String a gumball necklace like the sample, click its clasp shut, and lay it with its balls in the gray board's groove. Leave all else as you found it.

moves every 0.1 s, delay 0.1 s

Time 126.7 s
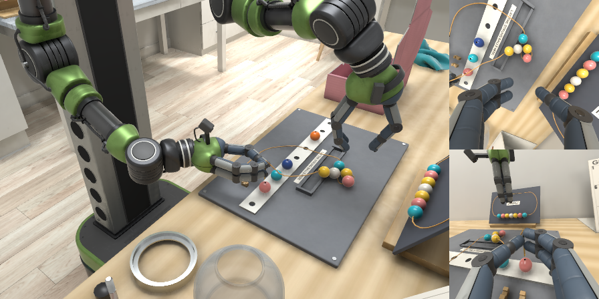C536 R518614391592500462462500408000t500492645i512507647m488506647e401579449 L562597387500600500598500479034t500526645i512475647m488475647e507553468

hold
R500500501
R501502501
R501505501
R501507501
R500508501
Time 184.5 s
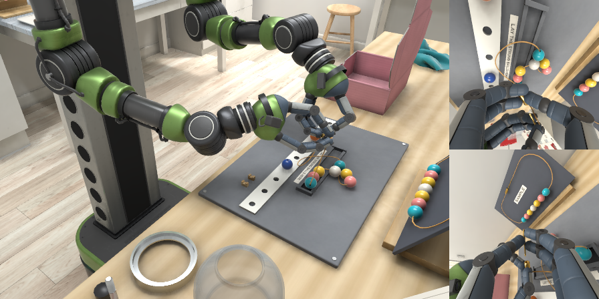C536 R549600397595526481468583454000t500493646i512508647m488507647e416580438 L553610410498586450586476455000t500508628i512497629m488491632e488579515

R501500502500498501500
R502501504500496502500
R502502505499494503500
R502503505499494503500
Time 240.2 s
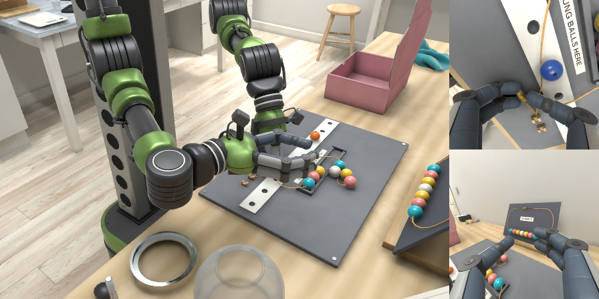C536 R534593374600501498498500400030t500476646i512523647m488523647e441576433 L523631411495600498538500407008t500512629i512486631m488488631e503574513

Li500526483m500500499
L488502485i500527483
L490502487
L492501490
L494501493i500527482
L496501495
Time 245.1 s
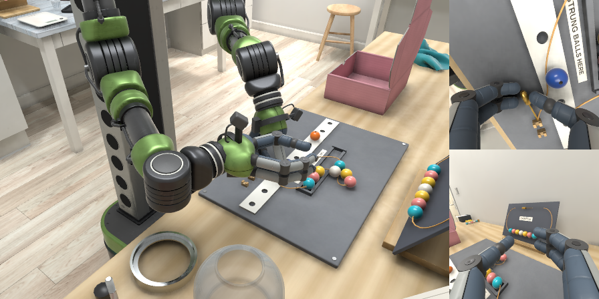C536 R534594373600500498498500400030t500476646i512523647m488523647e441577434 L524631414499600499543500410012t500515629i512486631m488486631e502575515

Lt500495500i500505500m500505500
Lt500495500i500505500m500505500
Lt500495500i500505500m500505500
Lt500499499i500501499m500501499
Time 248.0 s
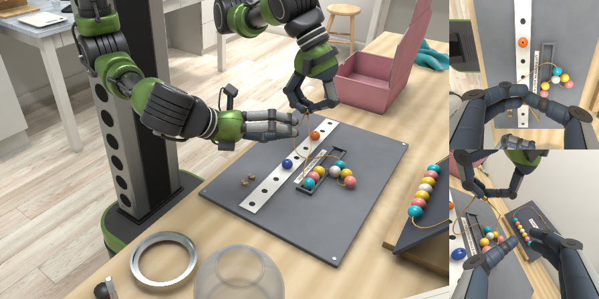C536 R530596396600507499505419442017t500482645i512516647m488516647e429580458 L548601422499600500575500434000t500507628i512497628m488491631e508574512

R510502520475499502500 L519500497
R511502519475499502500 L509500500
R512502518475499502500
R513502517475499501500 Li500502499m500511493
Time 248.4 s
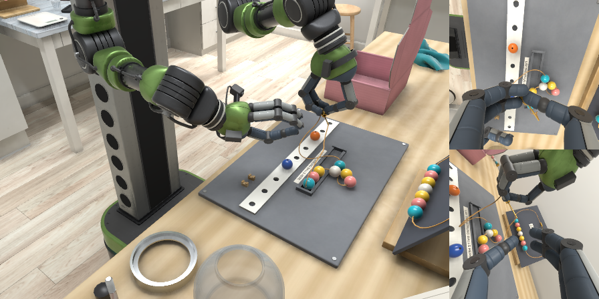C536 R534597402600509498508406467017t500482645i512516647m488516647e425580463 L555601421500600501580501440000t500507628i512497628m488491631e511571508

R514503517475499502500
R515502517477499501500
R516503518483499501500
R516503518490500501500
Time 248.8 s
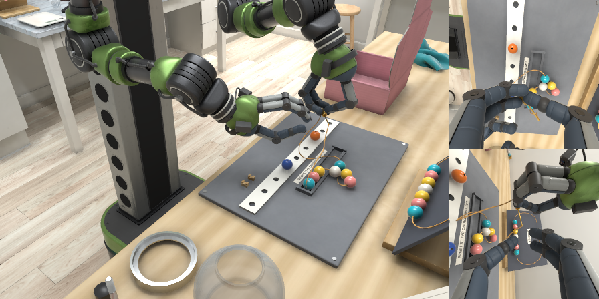C536 R539598407599510496510401494017t500482645i512516647m488516647e421580465 L555601421500600500580500440000t500507628i512497628m488491631e511572508

R511502514
R506501508
hold
hold
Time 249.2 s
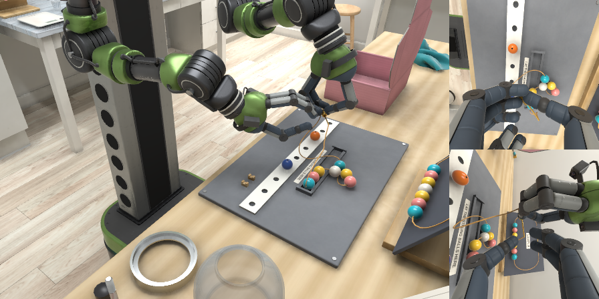C536 R543599411599511496511401500017t500482645i512516647m488516647e420580465 L555601421500600500580500440000t500507628i512497628m488491631e511572508

hold
R507500501500499500500
R514501501
R520501501500498499500
R520502501 Lt500496499m500511492
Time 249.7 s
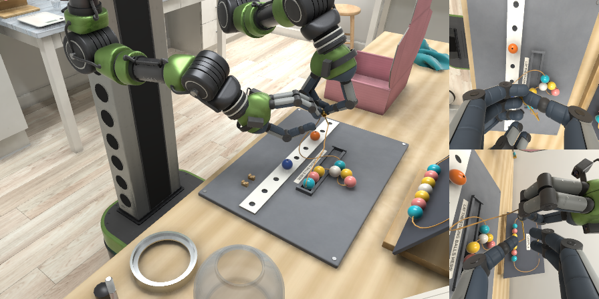C536 R545599411599511496511401500017t500482645i512516647m488516647e421580464 L554601421500600500580500440000t500507628i512497628m488491631e511572508

R517501500499498500500
R513501501
hold
hold
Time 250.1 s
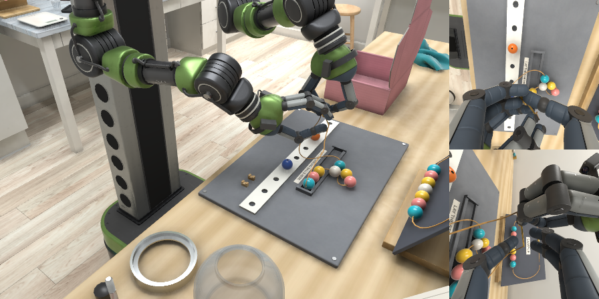C536 R551599411599510498510401500017t500482645i512516647m488516647e425580460 L555601421500600500580500440000t500507629i512497628m488491631e511572508

hold
hold
Rt500504500i500495500m500495500
hold
Rt500505500i500495500m500495500
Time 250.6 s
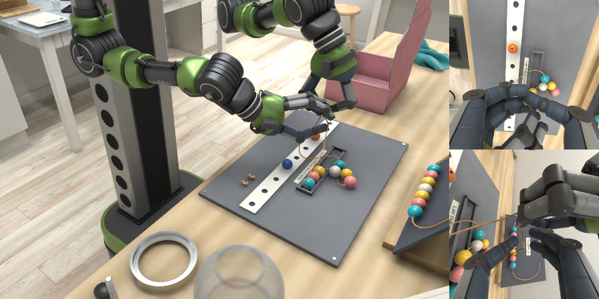C536 R552600411599511498511401501014t500484645i512515647m488515647e426580460 L555601421500600500580500440000t500507629i512497628m488491631e511572508

R500499501t500505500i500495500m500494500
Rt500504500i500495500m500495500
Rt500505500i500495500m500494500
Rt500505500i500495500m500495500
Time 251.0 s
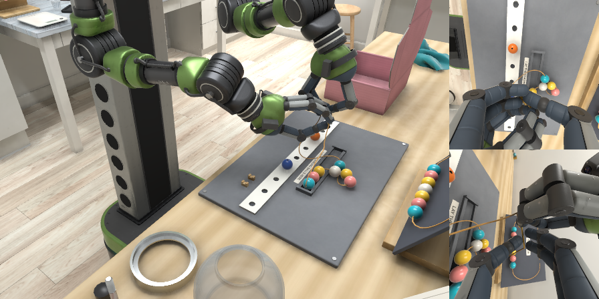C536 R552600411599511498511401501002t500489645i512509647m488508647e426580460 L555601421500600500580500440000t500507629i512497628m488491631e511572508

Rt500501499i500499499m500498499 Lm500512491
Rt500508497i500494498m500493497
Rt500513494i500490496m500489495
Rt500514494i500489496m500488495
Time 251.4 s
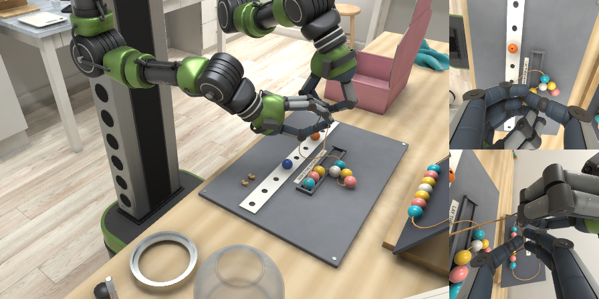C536 R552600411599511498511401501000t500491645i512507647m488507647e426580460 L555601421500600500580500440000t500507629i512497628m488491631e511572508

hold
hold
Ri500490495
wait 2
R500499500
R500499499
hold
R499499499
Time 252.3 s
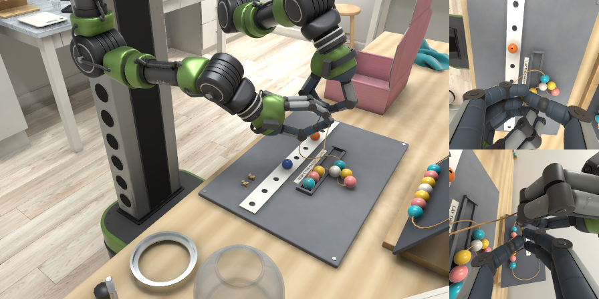C536 R552600411599511498511401501000t500492645i512506646m488506647e426580460 L555601421500600500580500440000t500507629i512497628m488491631e511572508

R499499499
hold
hold
R500499500
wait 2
R500499501t500511495i500491496m500490496
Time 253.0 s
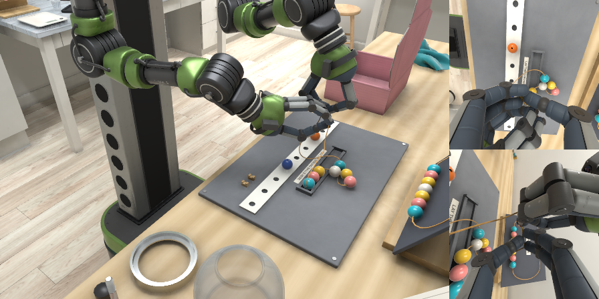C536 R552600411599511498511401500000t500492645i512506647m488506647e426580460 L555601420500600500580500440000t500507629i512497628m488491631e511571508

R500499502t500504497i500498498m500497497
Rt500496500i500505500m500505499
Rt500493500i500508500m500508499
R502500500t500493501i500508500m500508500
R505500499t500496501m500505501
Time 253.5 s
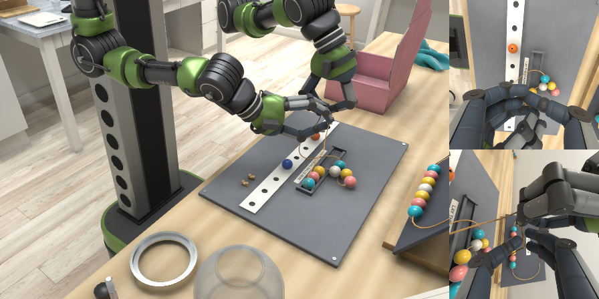C536 R552599411599511498511401501007t500487645i512511646m488511646e426580460 L555601421500600501580500440000t500507629i512497628m488491631e511572508

R507500497i500502500
R509500495
R509500494m500499500
R508500494
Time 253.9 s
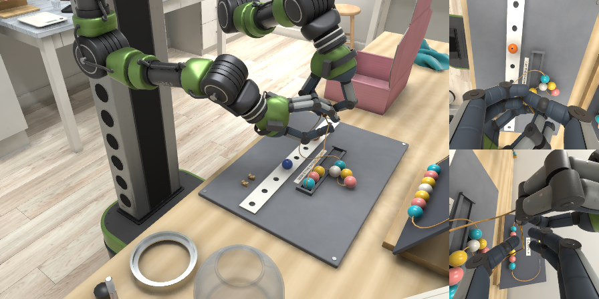C536 R554600409599511498511401501013t500484646i512515646m488515647e428580459 L555601421500600501580500440000t500507629i512497628m488491631e511572508

R506500496
hold
hold
hold
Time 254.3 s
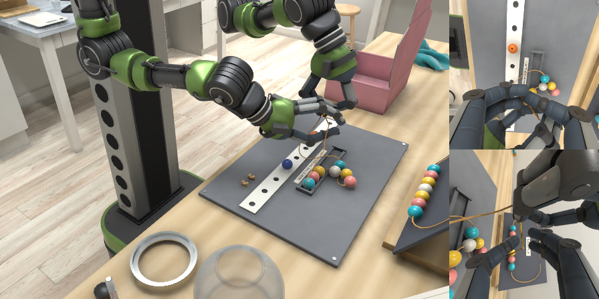C536 R556600408599511498511401501013t500484646i512514646m488514647e431580457 L555601421500600500580500440000t500507629i512497628m488491631e511572508

Rt500505500i500497501m500496500
Rt500506500i500496501m500495500
Rt500506500i500495500m500495500
Rt500506500i500494500m500495500
Rt500505500i500494500m500495500
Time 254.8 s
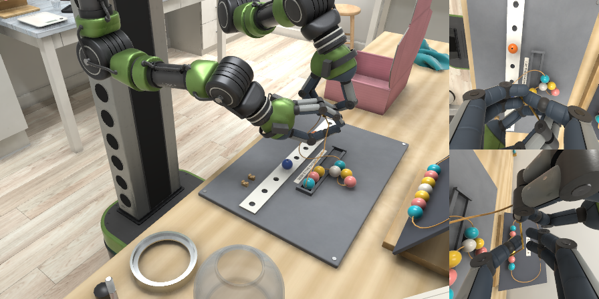C536 R556600408599511498511401501003t500490646i512511647m488509647e431580457 L555601421500600500580500440000t500507629i512497628m488491631e511572508

Rt500506500i500494500m500495500
Rt500506500i500494500m500494500
Ri500494499m500494499
Rt500505498m500496498
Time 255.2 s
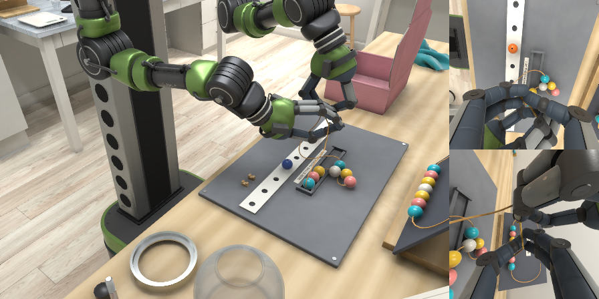C536 R556600408599511498511401501000t500495647i512505648m488505648e431580457 L555601421500600500580500440000t500507629i512497628m488491631e511572508

Rt500509496i500492497m500493497
Rt500512494i500491496m500491496
hold
Ri500491496
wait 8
R502499491
R504497482 L500499501499499500500
R504492474501501499500 L503497501497499500500
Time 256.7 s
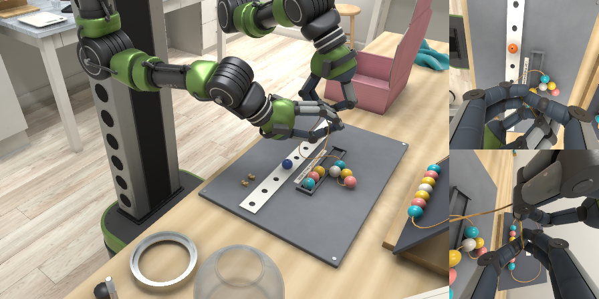C536 R556600406599511498511401501000t500497646i512503647m488503647e431580457 L555601421500600500580500440000t500507629i512497628m488491631e511572508

R501487471502503499500 L506495502495499500500
R497482472502505498500 L508493503494499500500
R493478475502506498500 L508492504493499500500
R490475479502506498500 L508493505493499500500
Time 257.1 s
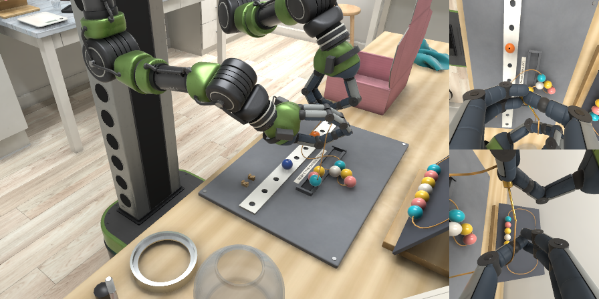C536 R557596397599509495509400498000t500497646i512503647m488503647e435580453 L557600421500600495581497441000t500507629i512497628m488491631e511572509

R489473481502506498500 L508493505493499500500
R491471484502506497500 L509493504493499500500
R492469486502507497500 L509493504493499500500
R495466491503507497500 L509493503493499500500
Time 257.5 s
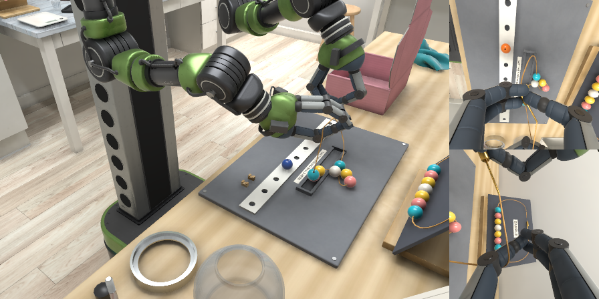C536 R553587390599507489506400495000t500497646i512503647m488503647e435580453 L559598422500599487581493442000t500507629i512497628m488491631e511573512

R496465495503507498500 L508493504493499500500
R498464499503506498500 L508492504493499500500
R500464501502506498500 L508493504493499500500
R501464503502506497500 L509493504494499500500
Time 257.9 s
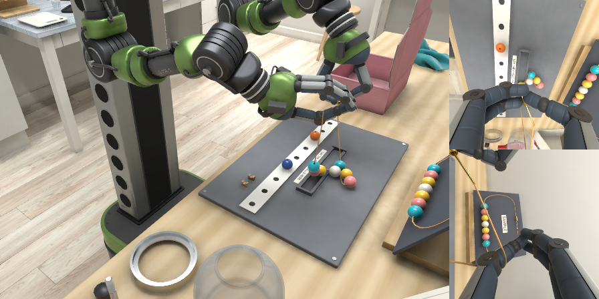C536 R552576388598505481503400491000t500497646i512503647m488503647e436580452 L562595422500598480582488444000t500507629i512497628m488491631e512574515

R502464504502506497500 L509493504493499500500
R502464505502506497500 L509493504493499500500
R503463506502506498500 L509494505493499500500
R504464507503506498500 L509494504493499500500
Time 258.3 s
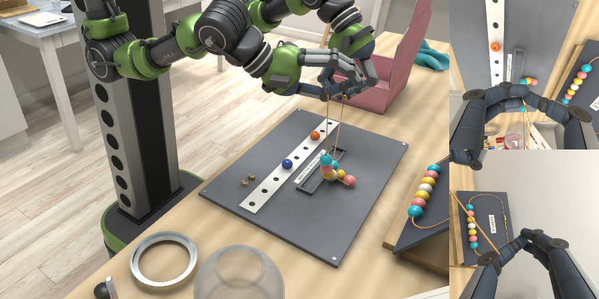C536 R553565389597503474500401489000t500497646i512503647m488503647e437580451 L565593423500596472582484445000t500507629i512497628m488491631e512575518

R505464508503506498500 L509494505494499500500
R506465509503506498500 L508493503493499500500
R507466509502506498500 L507493503494499500500
R507468509502506498500 L505495503
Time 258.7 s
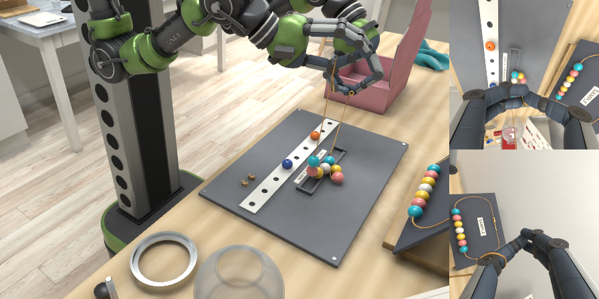C536 R555553391594501467497401486000t500497646i512503647m488503647e441579450 L568591424500594465583480448000t500507629i512497628m488491631e512576520

R506471508502505498500
R503480506
hold
hold
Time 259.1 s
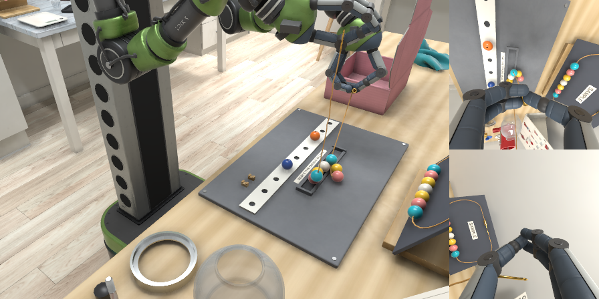C536 R557544393593500462494402484000t500497646i512503647m488503647e445579448 L569590424500593463583479449000t500507629i512497628m488491631e512576521

hold
hold
Rt500498499i500501499m500501499
hold
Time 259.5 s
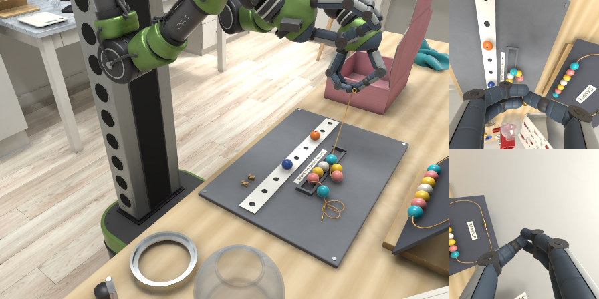C536 R557544393593500462494402484000t500497646i512503647m488503647e446579448 L569590424500593463583479449000t500507629i512497628m488491631e512576521

hold
Rt500501499i500499499m500499499
Rt500503499i500498499m500498499
hold
Ri500498499m500498500
Rt500502499
hold
hold
Rt500501499
hold
Rt500502499
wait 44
Ri500499500
Rt500492503i500508503m500509503
Rt500475507i500532507m500526506
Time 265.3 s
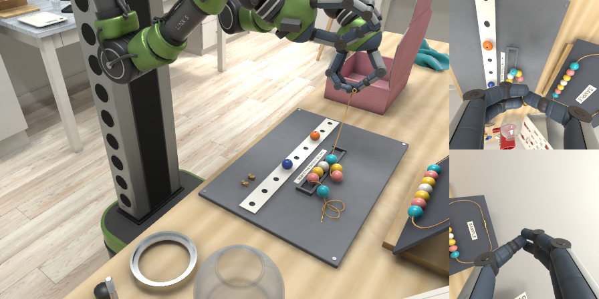C536 R557544393593500462494402484000t500495645i512504646m488504647e445579448 L569590424500593463583479449000t500507629i512497628m488491631e512576521

Rt500447505i500546505m500553504
Rt500442499i500550501m500551501
Rt500461496i500543494m500545494
Rt500475493i500529493m500526494
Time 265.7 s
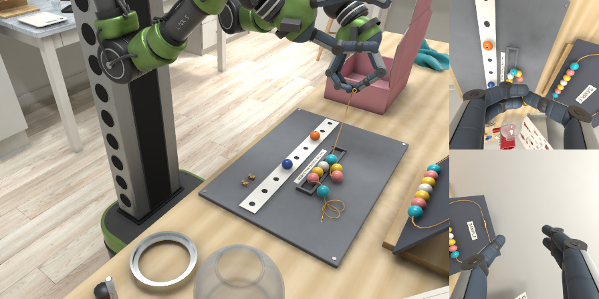C536 R557544393593500462494402484079t500450652i512545653m488547653e445579448 L569590424500593463583479449000t500507629i512497628m488491631e512576521

Ri500516495m500515495
hold
R499500501501501499500t500503499i500497499m500498499
R497504498506506499500t500512500i500489500m500488500
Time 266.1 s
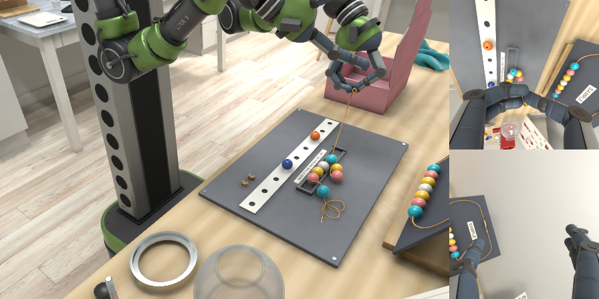C536 R557544393593500462494402484126t500426645i512573647m488573647e445579448 L569590424500593463583479449000t500507629i512497628m488491631e512576521

R495508495511511498500t500512500i500489500m500488500
R493512492516514497500t500512500i500489500m500489500
R492513491517516497500t500511500i500489500m500489500
R492514490518516497500t500512500i500489500m500489500
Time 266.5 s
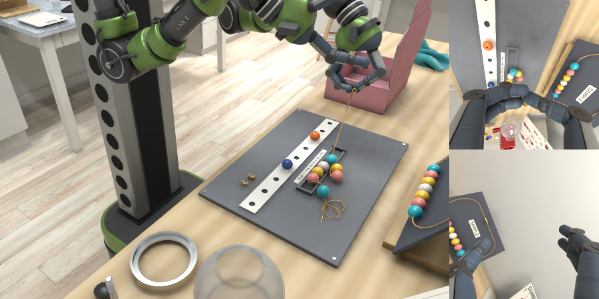C536 R556546391589503454490404475105t500439646i512561647m488560647e445579449 L569590424500593463583479449000t500507629i512497628m488491631e512576521

R492513490518517497500t500511500i500489500m500489500
R493513490518517497500t500511497i500489499m500489498
R493513490518517497500t500511492i500489494m500489493
R493513490518516497500t500513487i500488489m500488488
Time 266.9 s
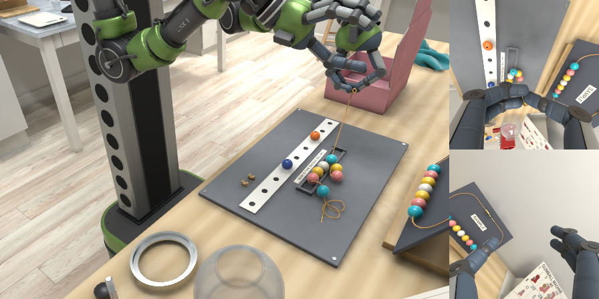C536 R553551387579511439480411458078t500452645i512548647m488547647e444579449 L569590424500593463583479449000t500507629i512497628m488491631e512576521

R492513490518516497500t500513487i500488485m500488486
R492513490517517497500t500512491i500489489m500489490
R492513490517517497500t500511496i500490494m500489495
R493514491517517497500t500509498i500490498m500490498
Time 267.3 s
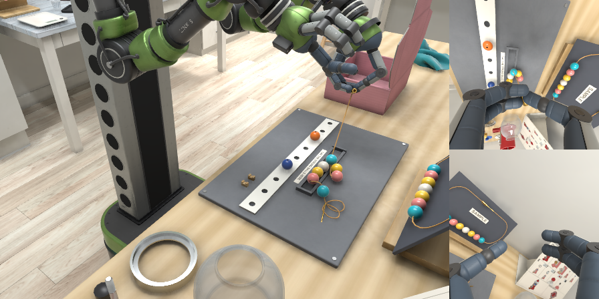C536 R551556384567522429468422446045t500469631i512531632m488531632e445579449 L569590424500593463583479449000t500507629i512497628m488491631e512576521

R494515491517517497500t500511499i500487499m500488499
R494515492517517497500t500503499i500498499m500499499
R495515492517517497500t500505498i500498499m500497499
R495516493517517497500t500501500i500499500m500499500
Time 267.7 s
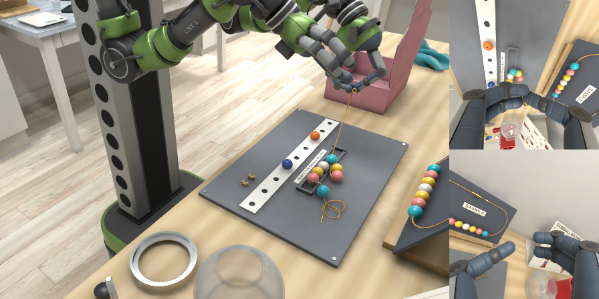C536 R548562380553534423454435440023t500480629i512520630m488520630e447578448 L569590424500593463583479449000t500507629i512497628m488491631e512576521

R496517494517517497500t500502500i500497500
R497518495517518497500t500503499i500496499m500497499
R498517495517518496500t500500501i500499500m500499500
R498517496517518496500t500501500i500499500m500499500
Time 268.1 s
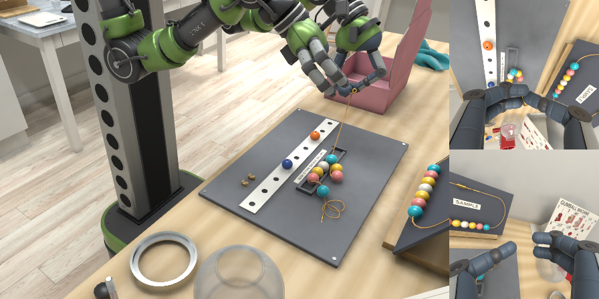C536 R547568378539548421440449439020t500482629i512519630m488519630e450578446 L569590424500593463583479449000t500507629i512497628m488491631e512576521

R498518497517517497500t500501501i500498501m500498501
R499519498517517497500i500499500m500499500
R500519499517518497500t500503498i500498499m500498499
R501519500516518497500t500501500i500499500m500499500
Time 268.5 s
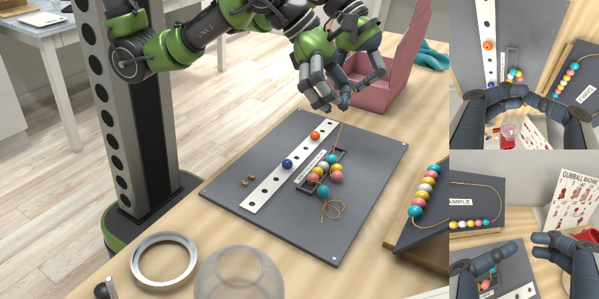C536 R546574376526561426426463444017t500483629i512517630m488517630e453577445 L569590424500593463583479449000t500507629i512497628m488491631e512576521

R501519500516518497500t500502499i500498500m500498500
R501518500516518496500t500499501i500500501m500500501
R501519500516518496500i500500501m500500501
R501519500516518496500
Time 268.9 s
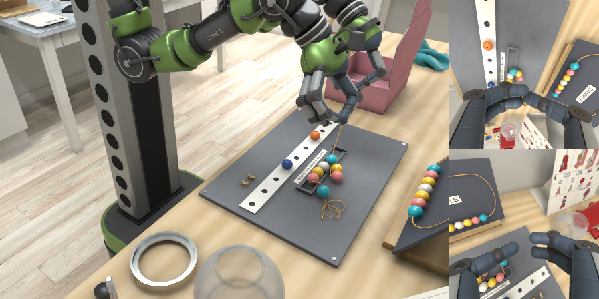C536 R546581376514574434414476455014t500484628i512516630m488516630e456575443 L569590424500593463583479449000t500507629i512497628m488491631e512576521

R501519500516518496500
R500519500516518497500
R500519500516518497500
R501519500516518497500
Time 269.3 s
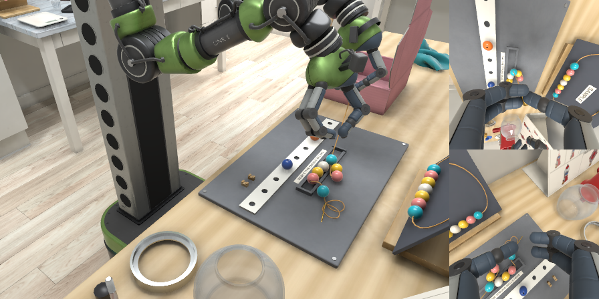C536 R546588376505585447405487471016t500483629i512516631m488516631e459574440 L569590424500593463583479449000t500507629i512497628m488491631e512576521

R501519500516519496500
R501519499516519496500
R500519499515519496500
R500519499515519496500
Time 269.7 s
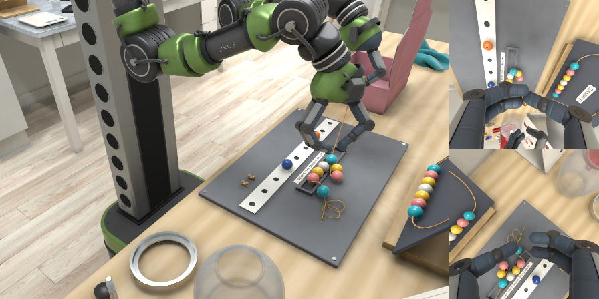C536 R547595376499593463401495490016t500483629i512516631m488516631e461573438 L569590424500593463583479449000t500507629i512497628m488491631e512576521

R500520500515519496500
R500520500515519496500
R500520500515518496500
R500519500515518496500
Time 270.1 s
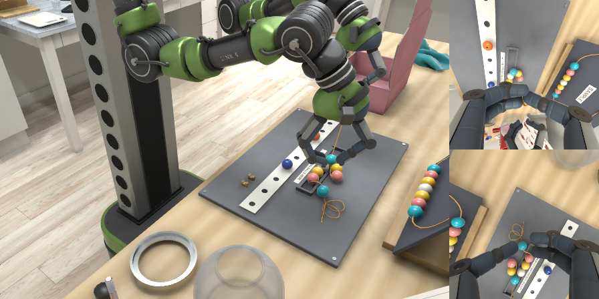C536 R547602376497598481401499511016t500483629i512516631m488516631e462572435 L569590424500593463583479449000t500507629i512497628m488491631e512576521

R500521500514518497500
R501530501511515497500
R501539503507510498500
R501541504
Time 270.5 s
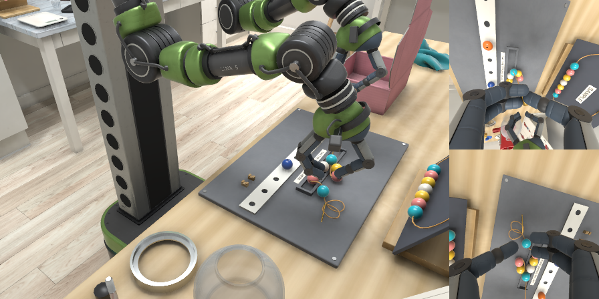C536 R547609376498600497405499531016t500483629i512516631m488516631e463571433 L569590424500593463583479449000t500507629i512497628m488491631e512576521

R501535504
R500522503
R500510502500500500500
hold
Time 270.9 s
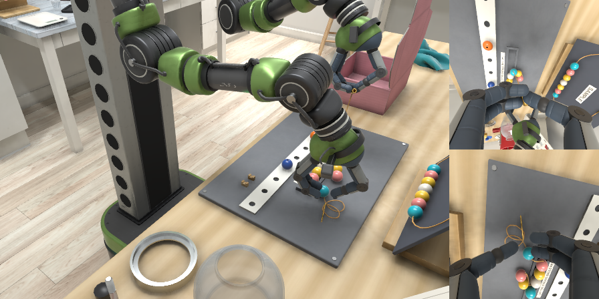C536 R548622377499600500406499535016t500483629i512516631m488516631e462572434 L569590424500593463583479449000t500507629i512497628m488491631e512576521

hold
hold
R498504494t500503501i500496500m500496500
R497509489499500499500t500501499i500498499m500498499
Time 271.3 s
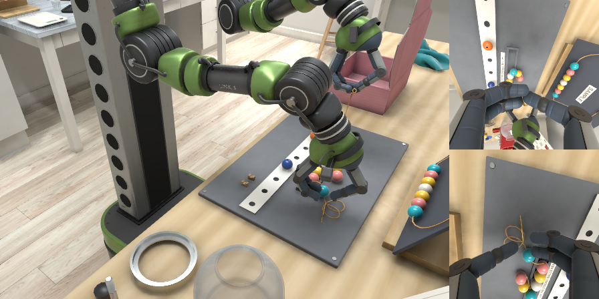C536 R548622377499600501406499535016t500483629i512516631m488516631e462572434 L569590424500593463583479449000t500507629i512497628m488491631e512576521

R496514485t500503500i500497500m500497500
R496516487t500502499i500498499m500498499
R497515491t500501500i500499500m500498500
R498512496t500501499i500499499
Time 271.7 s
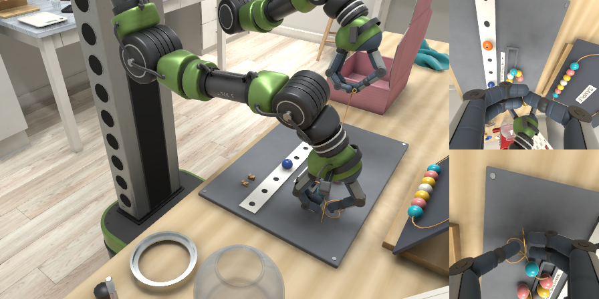C536 R547627373500600500406500535010t500486629i512513630m488513630e462571433 L569590424500593463583479449000t500507629i512497628m488491631e512576521

R499507499t500500501i500500501
hold
hold
hold
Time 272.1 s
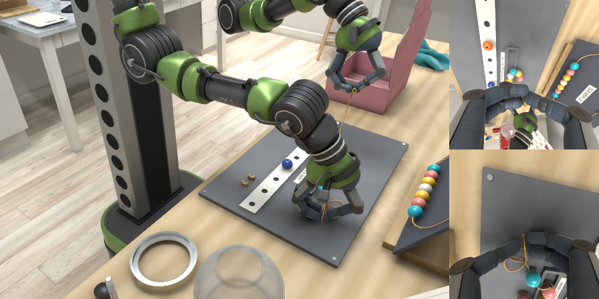C536 R547630372500600500406500535009t500486630i512513631m488512630e462571432 L569590424500593463583479449000t500507629i512497628m488491631e512576521

hold
R500500501i500500499
R500502501
R500503501
R499503501500501500500
